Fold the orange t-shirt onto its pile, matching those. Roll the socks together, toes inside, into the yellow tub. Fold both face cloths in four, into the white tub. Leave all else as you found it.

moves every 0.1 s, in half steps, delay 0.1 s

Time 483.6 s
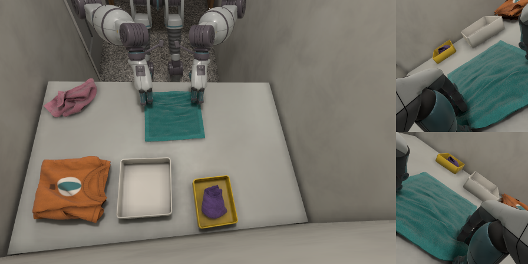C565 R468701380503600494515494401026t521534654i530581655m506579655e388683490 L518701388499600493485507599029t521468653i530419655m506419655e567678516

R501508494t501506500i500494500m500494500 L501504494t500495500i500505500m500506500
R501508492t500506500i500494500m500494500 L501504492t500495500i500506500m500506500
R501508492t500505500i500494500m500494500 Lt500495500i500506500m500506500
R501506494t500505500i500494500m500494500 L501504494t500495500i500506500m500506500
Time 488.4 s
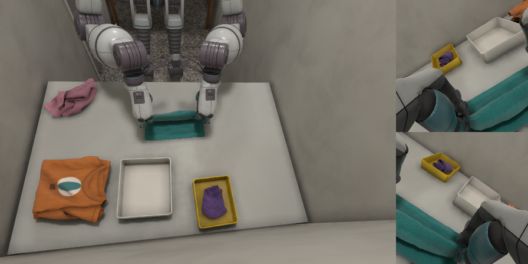C565 R472687346502599510515510402000t521545654i529565655m506563655e402677449 L523687354495599509486490598000t521457654i534438655m507438654e563673473

hold
hold
Lt505469488i498520491
hold
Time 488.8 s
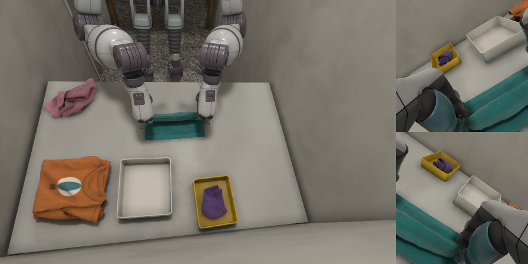C565 R473687346502599511515511402000t521545654i529565655m506563655e401676448 L523688354495599510486490598000t520457654i530438655m507439654e563673472

hold
Lm500509495
Li497519491
hold
R500504498502500500500 L500504498502500500500
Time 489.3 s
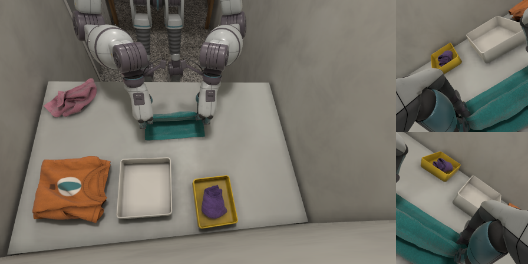C565 R472687346502599511515511402000t521545654i529565655m506563655e401676448 L523688354495599510486490598000t520457654i530437655m506439654e563673472

R501508494506500501500 L501508494506500501500
R500512490512500502500 L501512490512500502500t505470489
R500516486514500502500 L502516486514500502500
R502520484516500502500e500484462 L502518484518500503500
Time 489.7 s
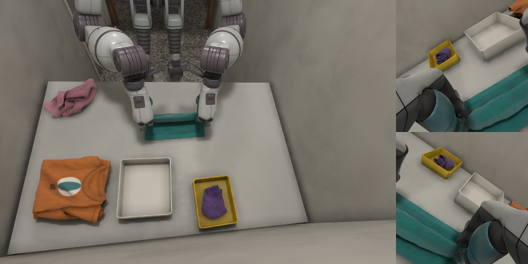C565 R473689345501599516515516402000t521545654i529565655m506563655e402676446 L523689353494599515486484598000t519456653i529437655m506438654e562673470

R502520484518500503500e485474449 L504520484520502503500
R500518484518500503500i500481492e491474452 L504520484518502503500
R498518484518500503500 L502518484516500502500
R500516490514498502500 L501516490514500502500
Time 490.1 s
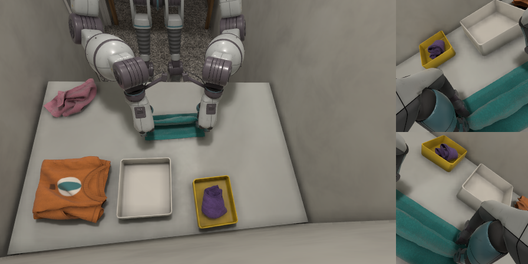C565 R473693342499596528515528405000t522545654i533564655m506562655e402672437 L524693350492596528487472595000t519456654i529437655m506438654e561670463

R501510492510498501500 L501508492510500501500
L501504496
hold
hold
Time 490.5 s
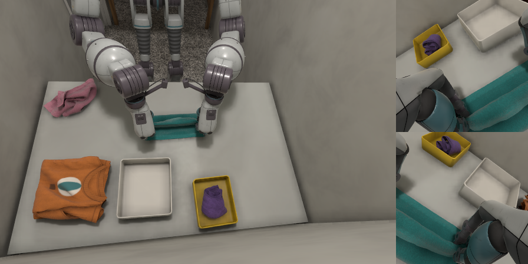C565 R473695341498594534515534407000t524545654i535564655m506561654e404670434 L524695349492594533487466593000t519456654i529437655m506439654e559669458

hold
L502500500
R500502500
hold
R500502500 L502500500
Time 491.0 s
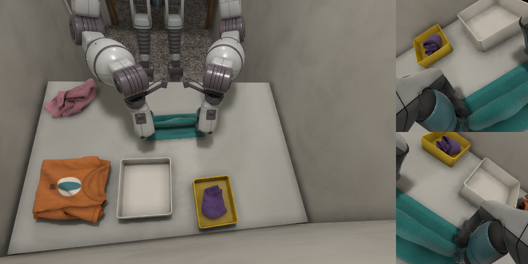C565 R473695341498594534515534407000t524545654i535564655m506561654e404670434 L524695349492594533487466593000t519456654i529437655m506439654e559669458

hold
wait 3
R500500498t501528489i494485493m500494496 L500500498t505473490i500518493m500506496
R501500496t499512495i496498498m499506499 L501498496t503488495i501501498m500494499
R501498494t499490499i497516500m500516500 L501498494t501508499i499483500m500485500
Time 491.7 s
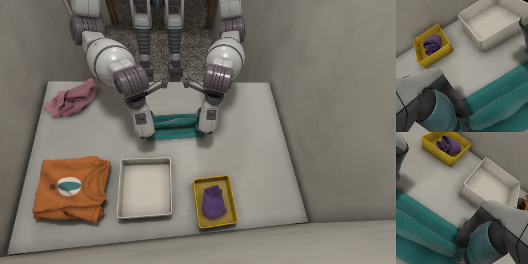C565 R473695341498594534515534407000t522545654i532565655m506562654e404670434 L524695349492594533487466593000t521457654i534438655m506438654e559669458

R501498494t500482500i499522500m500520501 L501498494t500517500i498476500m500480500
R501498494t500479500i498522500m501516500 L501498494t501520501i498477499m500483500
R501498496t500489500i499512500m500513500 L501498494t500511500i498487499m500487500
R501498494i500503500 Lt500503500i499496500m500493501
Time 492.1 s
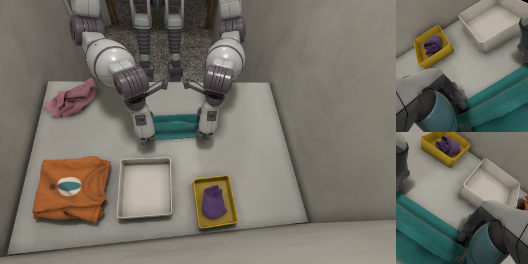C565 R473695340498594534515534407033t521530653i530586655m506582654e404669433 L524695348492594533487466593034t521470653i531415655m506418654e559668457

R501498494 L501500496
Rt500501500 Lt500499500
L500498498
hold
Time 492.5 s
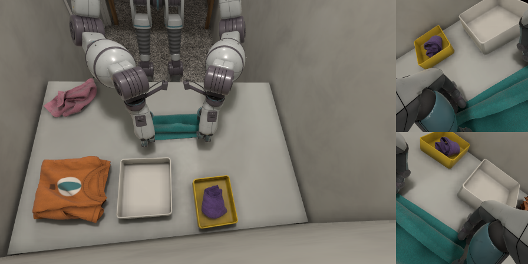C565 R474694339498594534515534407042t522527653i530589655m506589654e405669432 L524694347492594533487466593042t521473653i530411655m506411655e559668456

hold
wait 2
R500498500
L498500500
hold
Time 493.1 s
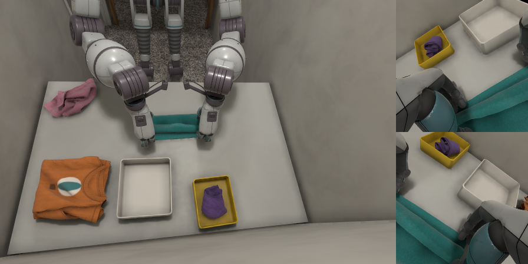C565 R474694339498594534515534407041t522527653i530589655m506589654e405669432 L524694347492594533487466593042t521473653i530411655m506411655e559668456

hold
hold
R499494492498500500500 L503494492496500499500
R498486484494502499500 L506488485492500499500
R495480477488502498500 L511480479490500499500
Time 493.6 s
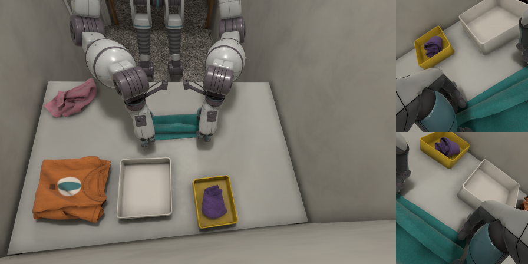C565 R473694339498594534516534407041t522527653i530589655m506589654e405669432 L524694346492594532487467593042t521473653i530411655m506411655e559668456

R494478475486500498500 L513476478488500498500
R489472478482500497500 L519470483482500497500
R486466484478500497500 L522466489478498497500
R481466495476500498500 L526466500474498496500
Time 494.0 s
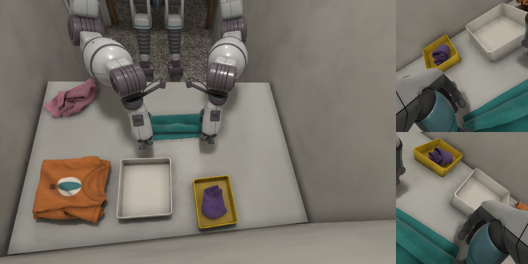C565 R473690334499596526515526405041t522527653i530589655m506589654e403668431 L526690342493596526487474596042t521473653i530411655m506411655e561667456

R478464501474500500500 L529464508472498496500
R477468503474500500500 L531468511474500496500
R480472501478500501500 L527472510478500497500
R484478500482500499500 L523478506484500498500
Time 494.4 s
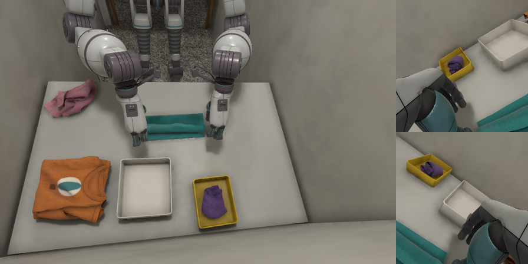C565 R468682332500600507515507401041t522527653i530589655m506589654e396670436 L533682342496600506485494599042t521473653i530411655m506411655e566669464

R486484498486500500500 L519486505488500498500
L512492502492500499500
R498498502
hold
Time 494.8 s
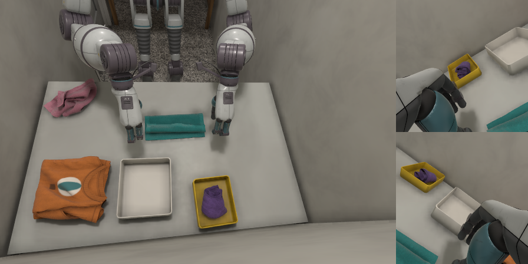C565 R465679331500600497515497401041t522527653i530589655m506589654e392671439 L537679342497600496485503599042t521473653i530411655m506411655e569670470

R500500500
hold
hold
R505502509494502499500t500497500i500503500m500503500 L491502507494500499500t500503500i500497500m500497500
R511504520488502496500 L480504511488500498500
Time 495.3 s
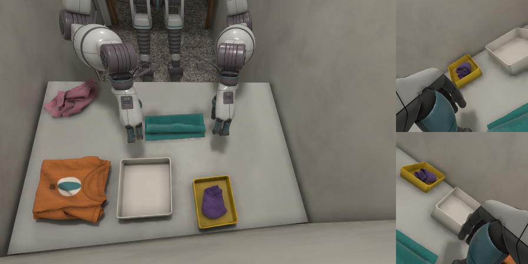C565 R465678332500600497515497401041t522527653i530589655m506589654e392671439 L537679342497600496485504599042t521473653i530411655m506411655e569670470

R518508531483500493500 L469508518484498500500i500498500
R519508533479500493500 L467508519478498499500
R523516538475500492500 L462516523474498498500
R524522540471500492500 L460524522470498497500
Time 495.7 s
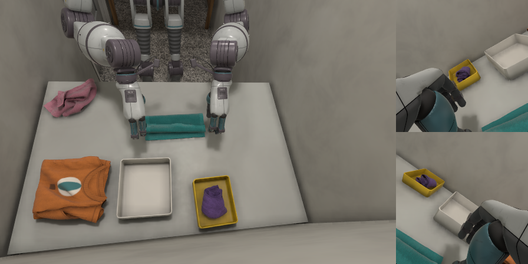C565 R468680336504599486514486402047t521525653i530592655m506592654e391674448 L532680345498599485484515598047t521475653i530408655m506408655e566674477

R521528538467502489500 L462528521466498497500
R518534531465502489500 L469534518464500497500
R513536522473500492500 L478538513472500498500e477518571
R510538512483500495500 L487540506482500499500
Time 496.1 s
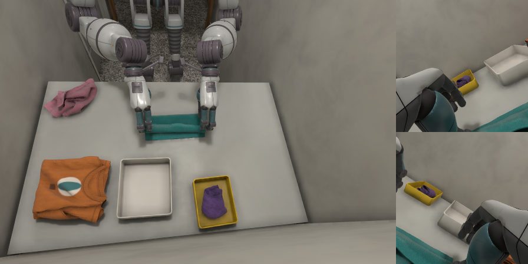C565 R472684342510594468512467406047t521525653i530592655m506592654e389680466 L525684347500594466483533593047t521476653i530408655m506408655e560679494

R506538501e498504526 L494538499
R504540499 L496542499
R500530498 L498532500
R500526502 L500526500
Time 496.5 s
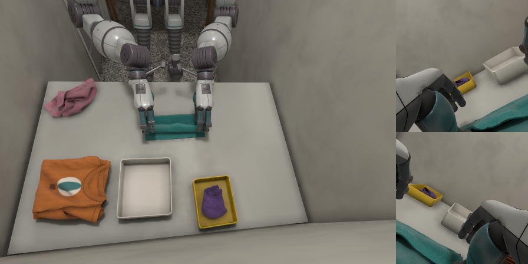C565 R475692343512590458510457411047t521525653i530592655m506592654e389681473 L523692348500590456484543589047t521476653i530408655m506408655e557681500

R500514502 L502514500
L500506500
L500502500
hold
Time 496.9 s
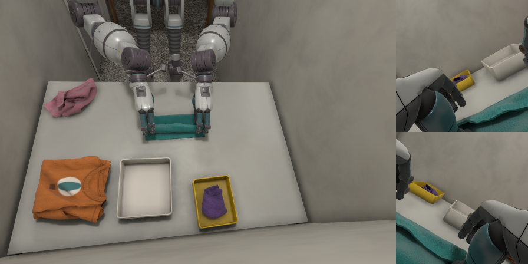C565 R475695344512590458510457410047t521525653i530592655m506592654e390682475 L523695348500590456484543589047t521476653i530408655m506408655e556681501

hold
R501500494 L501500496
R501500490 L500498490
R502500484 L501498482
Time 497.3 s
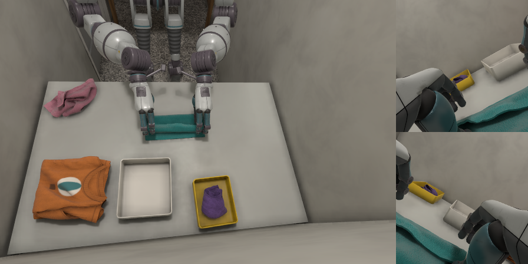C565 R475695343512590458510457410047t521525653i530592655m506592654e390682474 L523696348500590456484543589047t521476653i530408655m506408655e556681501

R503500482 L501498480
R504498476 L501498478
R504496474 L502496476498500500500
R504494470 L502492474
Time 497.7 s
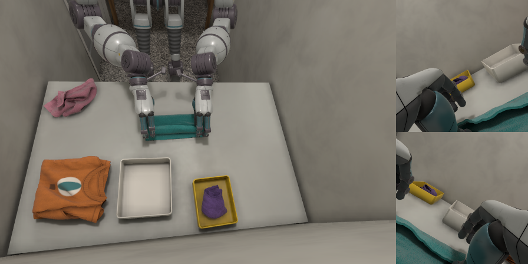C565 R475695340512590458510457410047t521525653i530592655m506592654e391681471 L523695345500590456484543589047t521476653i530408655m506408655e556681498

R504492470 L502488472
R505490468 L502484472
R505490468 L504486474
R504492470 L504490476
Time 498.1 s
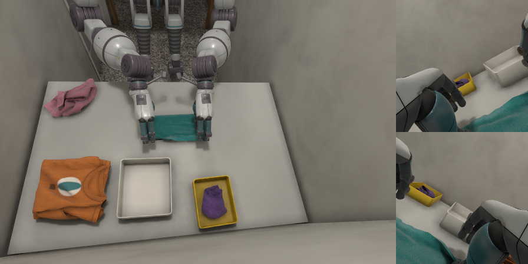C565 R476693334512590458510457410047t521525653i530592655m506592654e393681466 L523693339500590455484544588047t521476653i530408655m506408655e555681492

R504490472498500500500e502494472 L503492478
R504494476 L503494480
R501494480 L503494482e507494481
R502496484 L502496484
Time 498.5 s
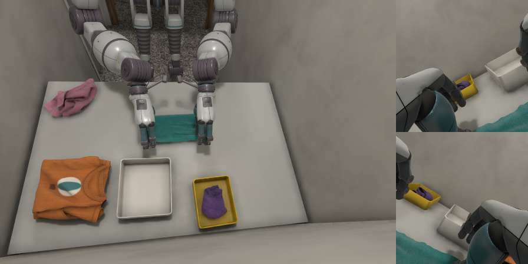C565 R477692328512590457510456411047t521525653i530592655m506592654e394680460 L524691334500590456484544588047t521476653i530408655m506408655e555680488

R502498488 L504498488
R501498492 L501500494
hold
R500498500
